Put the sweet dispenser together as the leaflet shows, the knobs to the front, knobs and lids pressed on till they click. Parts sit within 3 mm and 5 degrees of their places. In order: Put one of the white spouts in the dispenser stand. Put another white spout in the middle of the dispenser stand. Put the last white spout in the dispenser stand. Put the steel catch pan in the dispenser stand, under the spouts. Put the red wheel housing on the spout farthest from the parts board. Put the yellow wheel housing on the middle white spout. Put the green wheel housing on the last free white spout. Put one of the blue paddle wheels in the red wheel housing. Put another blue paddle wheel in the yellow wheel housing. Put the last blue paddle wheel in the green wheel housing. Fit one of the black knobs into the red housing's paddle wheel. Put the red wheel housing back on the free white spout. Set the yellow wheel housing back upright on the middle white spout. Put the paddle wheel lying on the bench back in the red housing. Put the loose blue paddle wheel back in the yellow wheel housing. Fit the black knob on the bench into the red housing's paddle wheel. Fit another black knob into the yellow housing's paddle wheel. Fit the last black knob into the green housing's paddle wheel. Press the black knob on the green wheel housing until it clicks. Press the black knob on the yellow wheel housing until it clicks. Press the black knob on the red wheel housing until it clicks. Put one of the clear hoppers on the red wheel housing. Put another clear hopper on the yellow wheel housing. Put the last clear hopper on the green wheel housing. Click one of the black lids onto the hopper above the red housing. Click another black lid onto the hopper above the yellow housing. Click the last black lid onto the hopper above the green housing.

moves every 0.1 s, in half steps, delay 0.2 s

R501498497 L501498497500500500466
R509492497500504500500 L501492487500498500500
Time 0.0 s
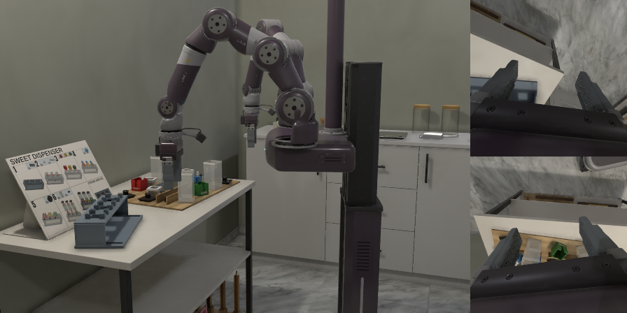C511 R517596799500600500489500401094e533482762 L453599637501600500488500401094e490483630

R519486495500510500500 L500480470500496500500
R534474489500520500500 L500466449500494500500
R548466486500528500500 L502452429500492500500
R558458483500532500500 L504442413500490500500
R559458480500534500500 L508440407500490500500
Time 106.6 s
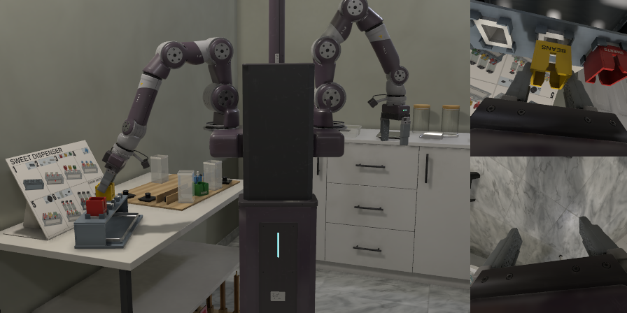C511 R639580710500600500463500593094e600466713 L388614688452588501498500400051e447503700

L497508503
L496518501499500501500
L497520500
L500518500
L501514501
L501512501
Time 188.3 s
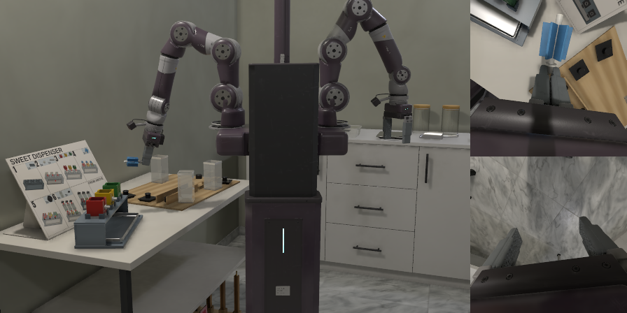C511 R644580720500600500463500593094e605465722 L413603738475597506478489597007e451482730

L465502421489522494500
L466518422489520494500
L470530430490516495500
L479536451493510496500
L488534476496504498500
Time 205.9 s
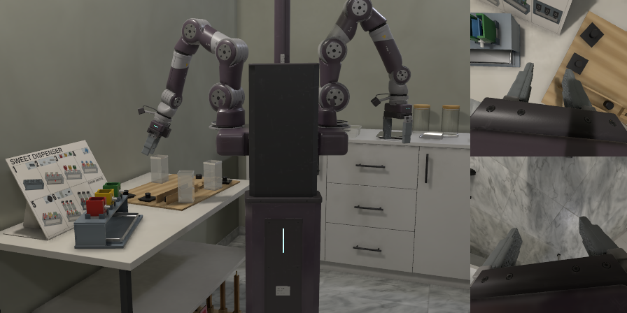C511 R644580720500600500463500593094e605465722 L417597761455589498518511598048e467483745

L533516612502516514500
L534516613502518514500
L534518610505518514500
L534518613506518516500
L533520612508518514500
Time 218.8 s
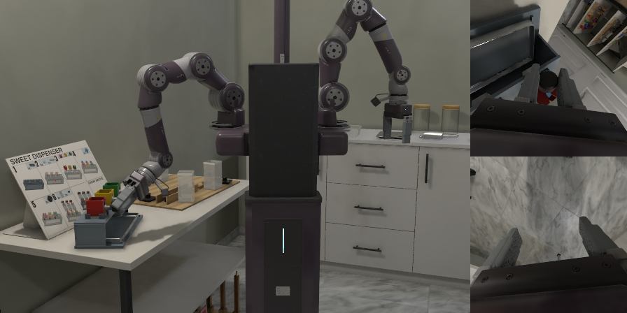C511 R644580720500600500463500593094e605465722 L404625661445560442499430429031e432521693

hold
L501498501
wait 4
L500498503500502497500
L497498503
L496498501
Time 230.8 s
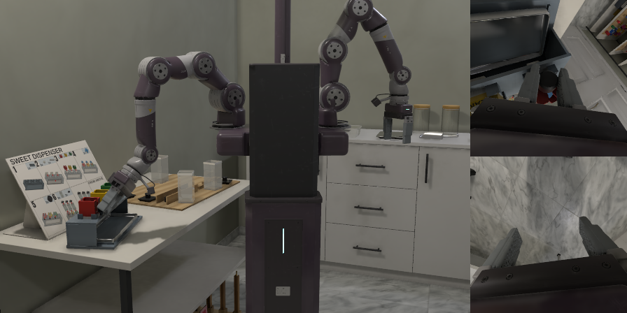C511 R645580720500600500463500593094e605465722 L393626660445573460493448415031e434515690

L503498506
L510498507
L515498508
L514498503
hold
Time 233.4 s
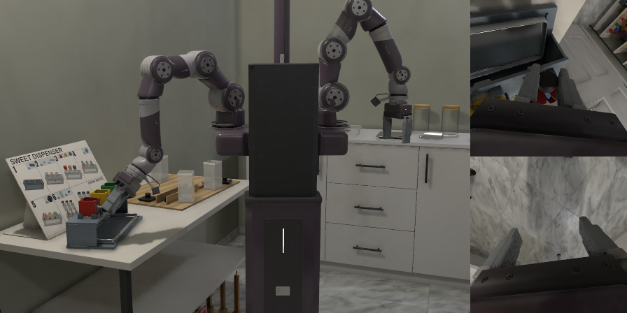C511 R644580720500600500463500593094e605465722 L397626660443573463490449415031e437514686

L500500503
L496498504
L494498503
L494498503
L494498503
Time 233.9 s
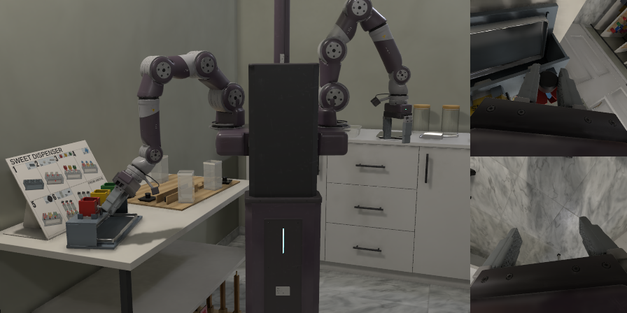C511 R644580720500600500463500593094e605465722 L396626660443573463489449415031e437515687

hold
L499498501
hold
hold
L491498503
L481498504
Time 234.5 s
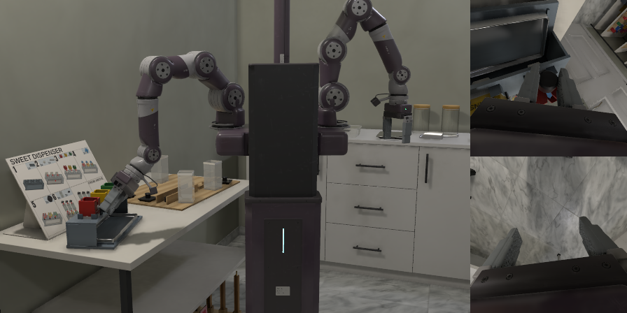C511 R644580720500600500463500593094e605465722 L395626660443573463489449415031e437515687

L477500505
L479500503
L476500503503502500500
L473502503508502500500
L473504503511502500500
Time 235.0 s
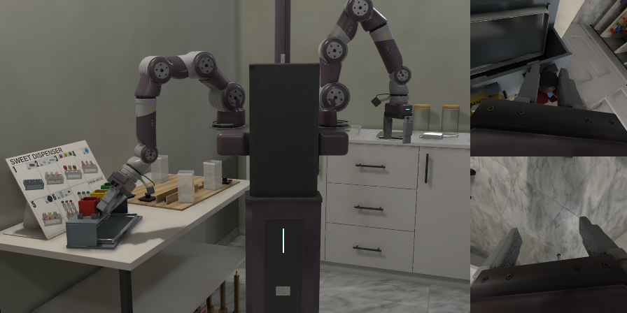C511 R645581720500600500463500593094e606465722 L393626660444574463490449414031e435515688

L476504503510502502500
hold
hold
hold
L497500506501500501500
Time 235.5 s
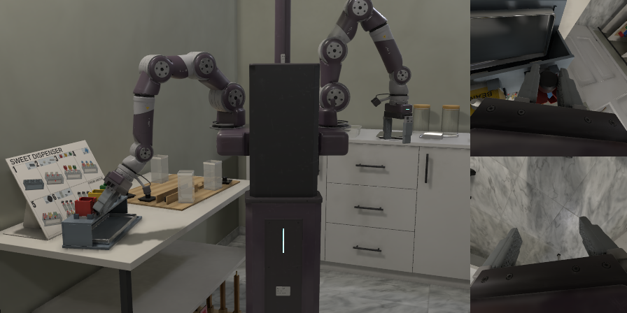C511 R644580720500600500463500593094e605465722 L390626660444577469488456411031e436514687

L504498504
L510498505
L515498502
hold
hold
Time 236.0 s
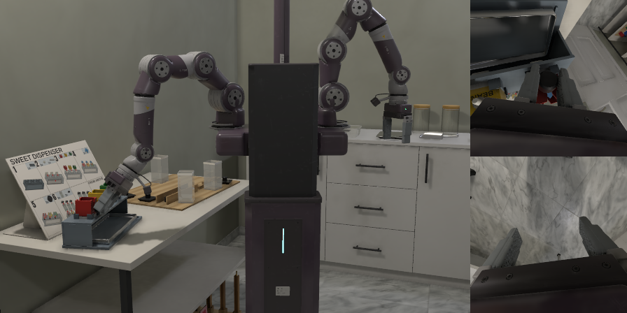C511 R644580720500600500463500593094e605465722 L391626660443577469489456411031e436513687

hold
L503498503
hold
L508498500
L514498501
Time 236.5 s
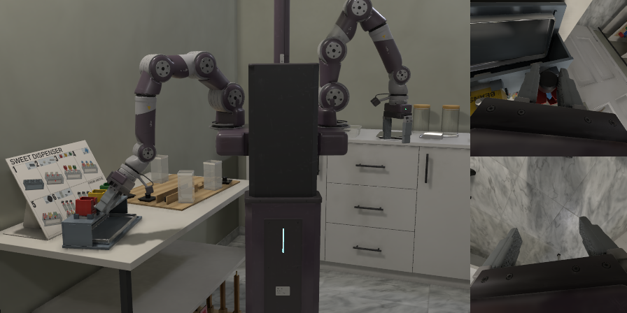C511 R644580720500600500463500593094e605465722 L393626660444577469489456411031e437513686

L518498499
L517498501
L511498500
hold
hold
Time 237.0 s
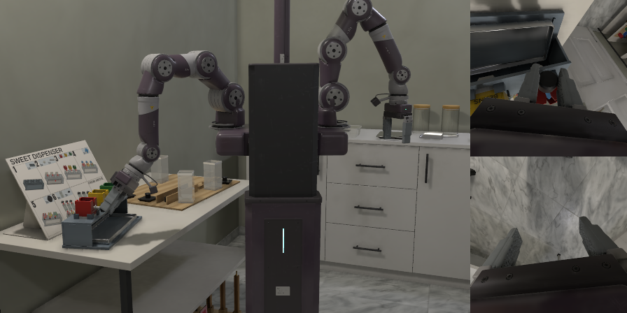C511 R644580720500600500463500593094e605465722 L396626660444577469489456411031e438513685

hold
L497498500500502500500
L496500501500504500500
L497500500500504500500
hold
hold
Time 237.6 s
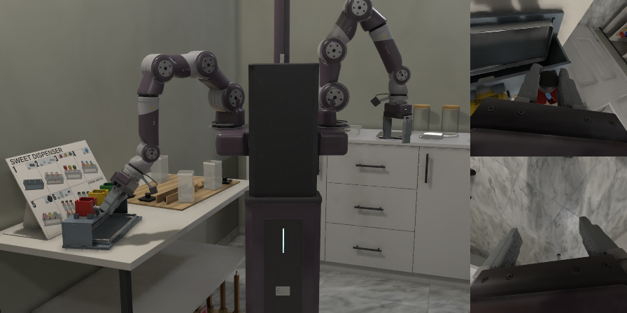C511 R644580720500600500463500593094e605465722 L396626660443577471487456411031e439513684

hold
L498498504
L497498503500502500500
L494498503
L493498501
L491498503
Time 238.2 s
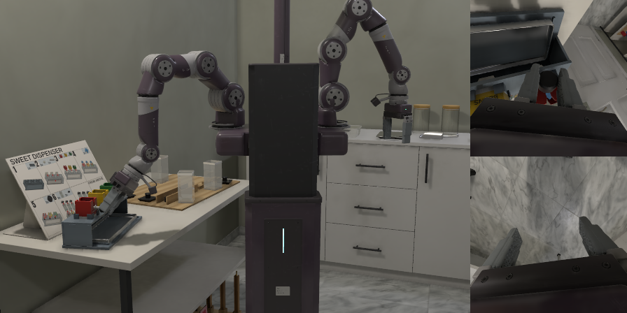C511 R644580720500600500463500593094e605465722 L395626660443577471486456411031e438513684

L491498503
L494498503
hold
hold
hold
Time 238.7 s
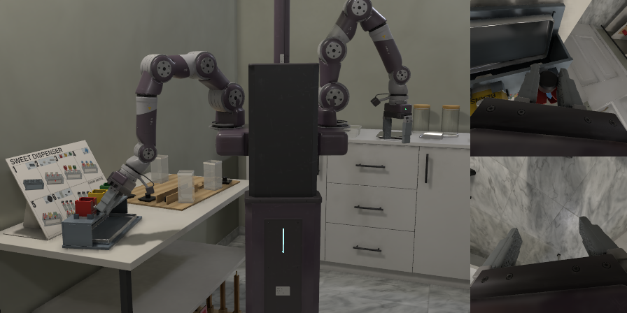C511 R644580720500600500463500593094e605465722 L393626660443577471486456411031e438513685

L493498504
L483498508
L477498508
L479500506
L479500506504502502500
L476502506508502500500
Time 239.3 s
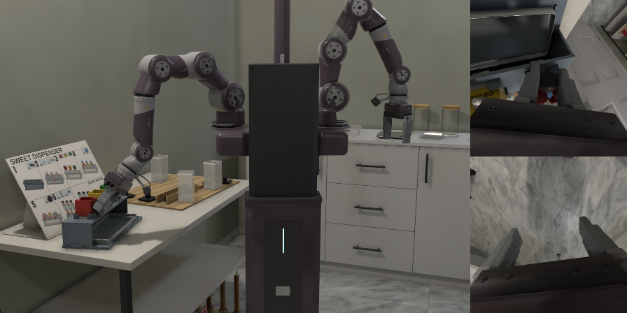C511 R645580720500600500463500593094e605465722 L390626660443577471487456411031e436514687

L476504506510502499500
L480504505508500500500
L484504506506500503500
hold
hold
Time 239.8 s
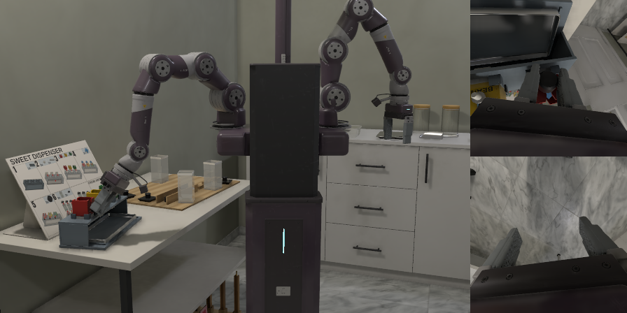C511 R644580720500600500463500593094e605465722 L388626660444580477486463408031e436513686

L500500506
L507498504
L514500503
L518500502
hold
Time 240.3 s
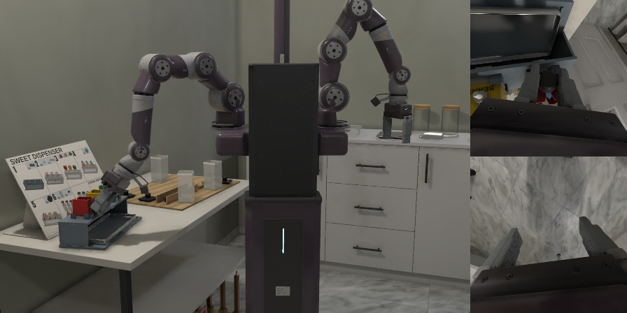C511 R644580720500600500463500593094e605465722 L389626661443579477486463408031e437513685

hold
hold
hold
L511498503
L518498502500498500500
L518498502
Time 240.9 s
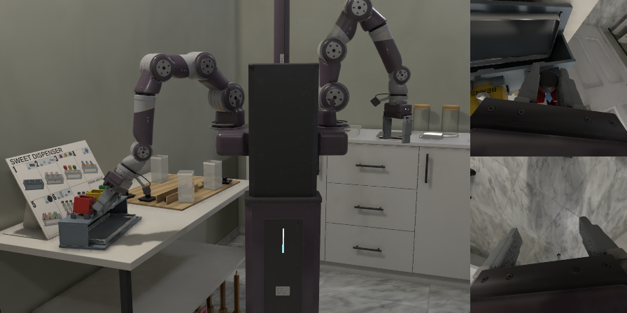C511 R644580720500600500463500593094e605465722 L390626661443579477486463408031e438513684

hold
L513498502
hold
hold
hold
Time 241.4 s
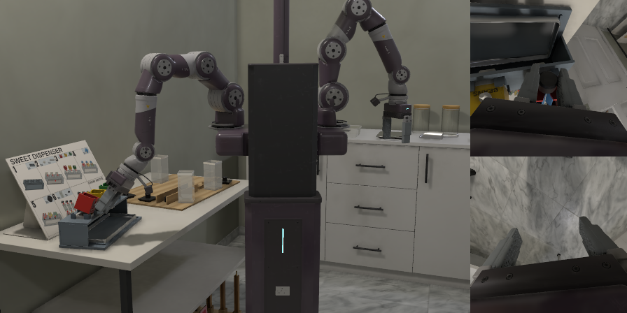C511 R644580720500600500463500593094e605465722 L392626661442578477487463408031e438512684

hold
L511500515
L515500525499498499500
L517500533494500500500
L516502532489502500500
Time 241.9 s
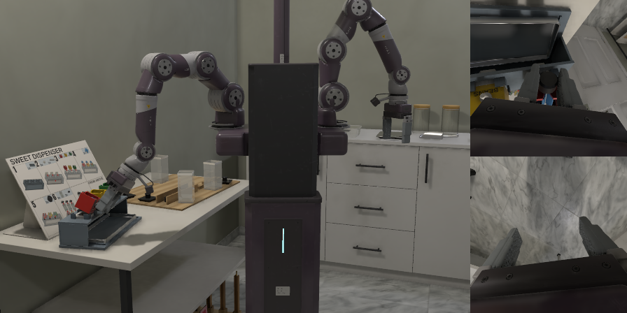C511 R644580720500600500463500593094e605465722 L393625662442578476488463408031e438512685

L513504532483504499500
L512504530480504499500
L510502529480502499500
L510500529480502502500
L510498529479502503500
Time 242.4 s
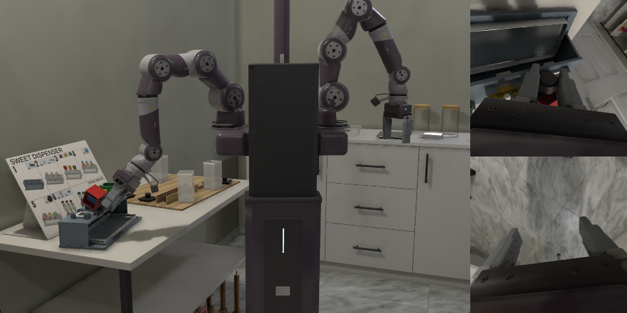C511 R644580720500600500463500593094e605465722 L395626669441573467487451414031e435514692

L510498529477502502500
L509498530477502502500
L510500532480504502500e477524537
Re499500499 L509504536482506501500e476524536
L506506538485508498500
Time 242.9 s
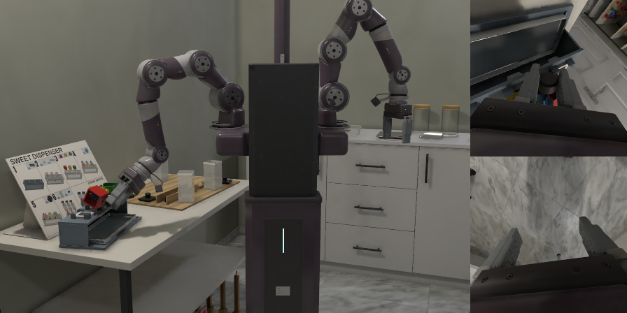C511 R644580720500600500463500593094e606465722 L398625675438564454490436424031e430519702

L500502535489504500500
L498500530
L497500517
L498498507
hold
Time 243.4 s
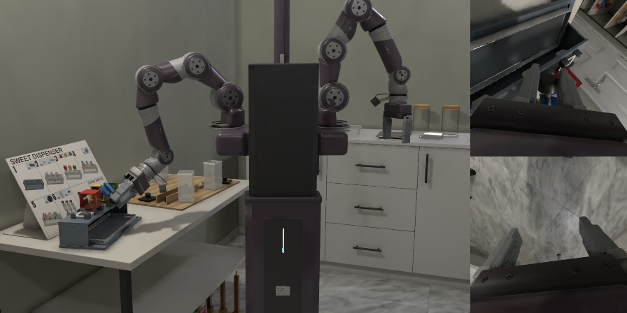C511 R644580720500600500463500593094e605465722 L398625683437559450488429431031e427523710

hold
L510498502
L518496499
L523496498
L526496495500498500500
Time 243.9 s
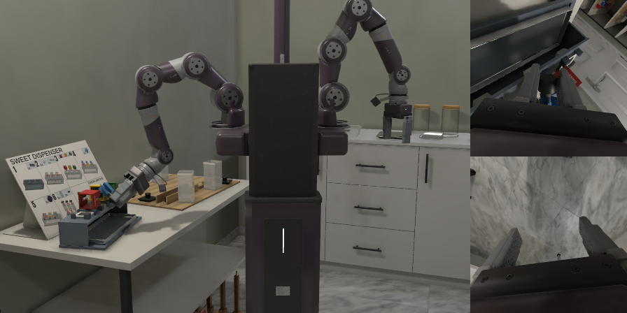C511 R644580720500600500463500593094e605465722 L399625683437559450488429431031e427522709

L526496495
L526496495
L526496495
L526496495
L526496495
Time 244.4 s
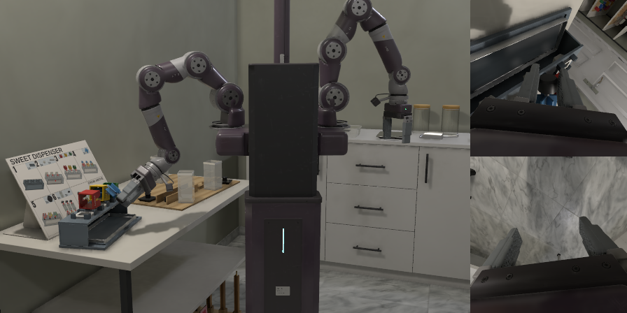C511 R644580720500600500463500593094e605465722 L406624681437559450488429431031e429523706

L527498497
L534504507500498497500
L539512521504498493500
L537516528509496489500
L532516528512494483500
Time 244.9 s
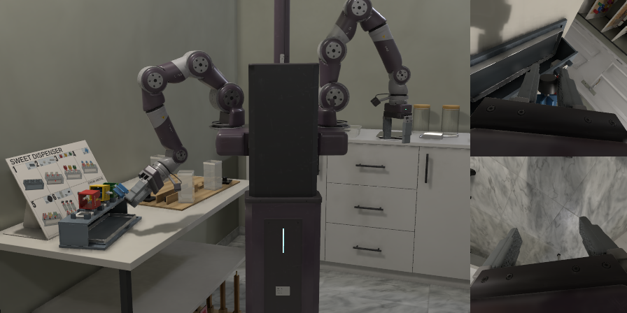C511 R644580720500600500463500593094e605465722 L413625681438561450488430430031e430524704

L526516525515494481500
L522514523515494481500
L520514522515494481500
L519512523515494481500
L519512521515494481500
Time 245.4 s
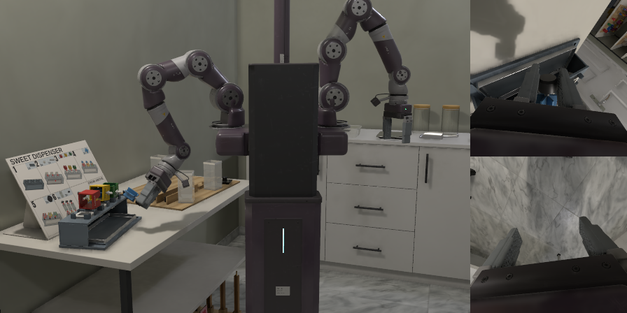C511 R644580720500600500463500593094e605465722 L421629688451574455482441422031e429520709

L519512521515494481500
L516512520515494481500
L516512520515494481500
L516510520516494482500
L518510522516494482500
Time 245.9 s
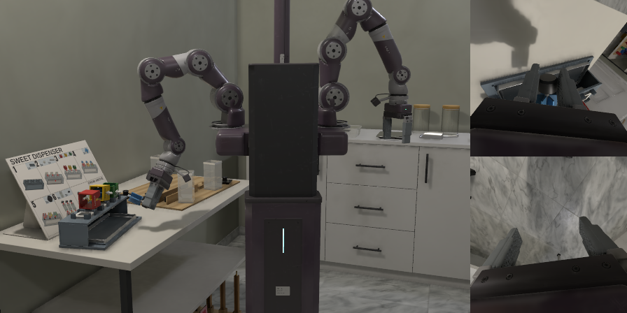C511 R644580720500600500463500593094e605465722 L426633693467587463477455414031e428515711

L518510522513494482500
L518512522513494482500
L516512520515494481500
L516512520515494481500
L518512522516494482500
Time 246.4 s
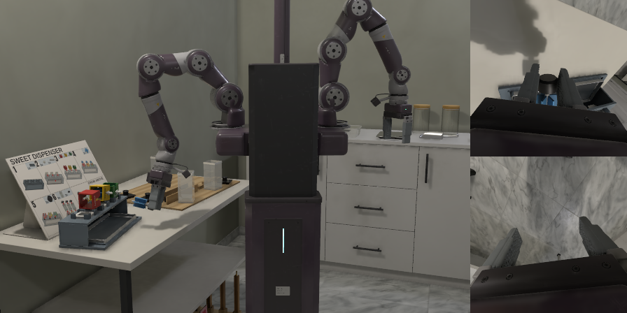C511 R644580720500600500463500593094e605465722 L430636698484595474476471407031e428512711

L516512523516494482500
L517512525515494481500
L517514525515494481500
L519518526515494484500
L519520526515494484500
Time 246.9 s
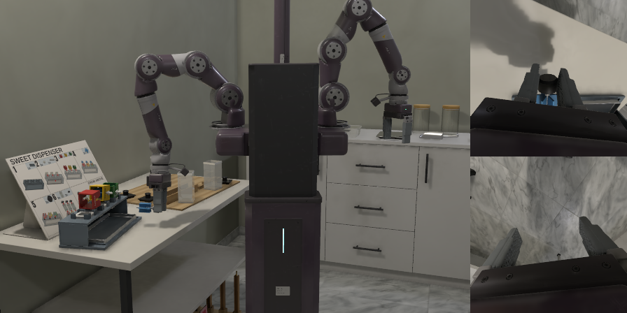C511 R644580720500600500463500593094e605465722 L435640704503599487478488403031e425514710

L517524525512496486500
L513526520507498490500
L508516512
L503504506
hold
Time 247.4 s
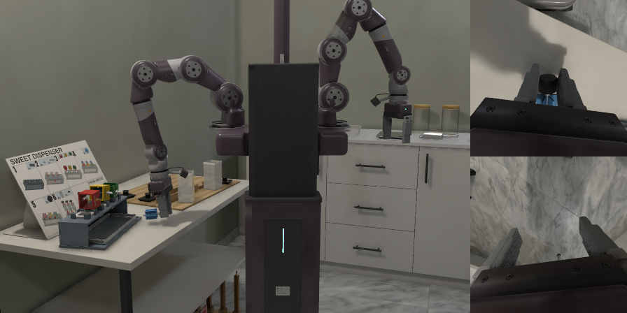C511 R644580720500600500463500593094e605465722 L439646710515599497481500402031e422520710

hold
hold
L500508500
L500516500
L500518500
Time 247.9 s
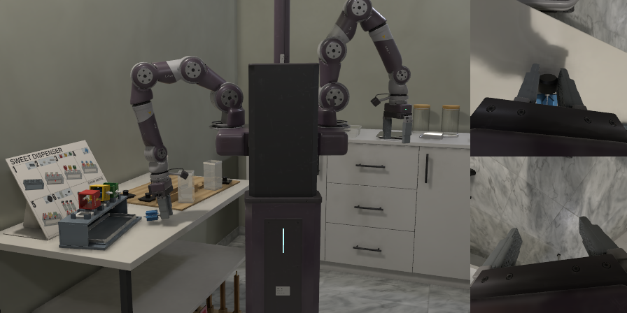C511 R644580720500600500463500593094e605465722 L439646710515599497481500402031e422520710

L500514500
L501510501
L501506501
L500504500
L500504500
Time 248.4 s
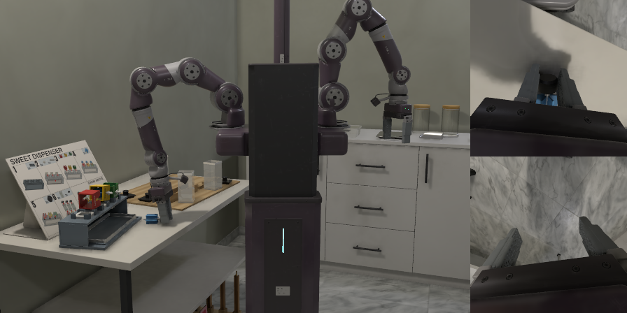C511 R644580720500600500463500593094e605465722 L439650710515599497481500402031e422524710

hold
hold
hold
L501502501500500500514
L500496503
